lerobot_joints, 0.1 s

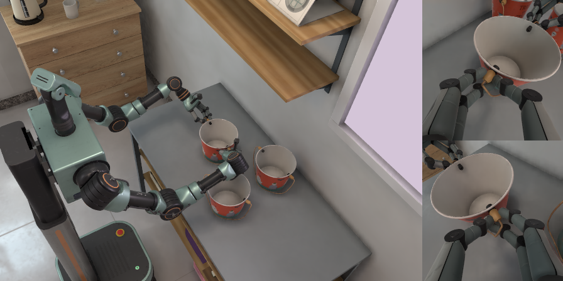R joints 38 4 71 49 -86 41, 674 -108 134, 31 70 -65, 84 -52 -16, 0, tips 0 -6 144, 12 18 150, -12 0 143. L joints 37 4 73 48 -83 39, 681 104 133, 36 -69 -63, -84 -53 9, 1, tips 0 8 144, 12 -17 149, -12 -3 144. Torso joints 696. Base. Camera -13 -1003 1576, 35 53 -77, 86 -51 4
{"right_j1.pos": 38.2, "right_j2.pos": 4.4, "right_j3.pos": 70.8, "right_j4.pos": 48.8, "right_j5.pos": -86.3, "right_j6.pos": 40.7, "right_grip.pos": 0, "right_thumb_x.pos": 0.0, "right_thumb_y.pos": -6.0, "right_thumb_z.pos": 144.4, "right_index_x.pos": 11.5, "right_index_y.pos": 17.6, "right_index_z.pos": 150.0, "right_middle_x.pos": -11.5, "right_middle_y.pos": 0.0, "right_middle_z.pos": 143.1, "left_j1.pos": 36.5, "left_j2.pos": 3.5, "left_j3.pos": 72.6, "left_j4.pos": 47.7, "left_j5.pos": -82.7, "left_j6.pos": 38.6, "left_grip.pos": 1, "left_thumb_x.pos": 0.0, "left_thumb_y.pos": 7.7, "left_thumb_z.pos": 144.4, "left_index_x.pos": 11.5, "left_index_y.pos": -17.4, "left_index_z.pos": 149.1, "left_middle_x.pos": -11.5, "left_middle_y.pos": -3.2, "left_middle_z.pos": 144.5, "t1.pos": 695.8, "forward.pos": 0.0, "left.pos": 0.0, "turn_left.pos": 0.0}

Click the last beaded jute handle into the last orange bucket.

{"right_j1.pos": 38.9, "right_j2.pos": 4.4, "right_j3.pos": 69.1, "right_j4.pos": 48.7, "right_j5.pos": -85.8, "right_j6.pos": 40.2, "right_grip.pos": 0, "right_thumb_x.pos": 0.0, "right_thumb_y.pos": -7.5, "right_thumb_z.pos": 145.0, "right_index_x.pos": 11.5, "right_index_y.pos": 8.0, "right_index_z.pos": 146.0, "right_middle_x.pos": -11.5, "right_middle_y.pos": 7.5, "right_middle_z.pos": 146.1, "left_j1.pos": 37.3, "left_j2.pos": 3.7, "left_j3.pos": 71.0, "left_j4.pos": 47.9, "left_j5.pos": -82.3, "left_j6.pos": 38.0, "left_grip.pos": 0, "left_thumb_x.pos": 0.0, "left_thumb_y.pos": 9.8, "left_thumb_z.pos": 145.0, "left_index_x.pos": 11.5, "left_index_y.pos": -8.8, "left_index_z.pos": 146.1, "left_middle_x.pos": -11.5, "left_middle_y.pos": -8.5, "left_middle_z.pos": 145.9, "t1.pos": 695.6, "forward.pos": 0.0, "left.pos": 0.0, "turn_left.pos": 0.0}
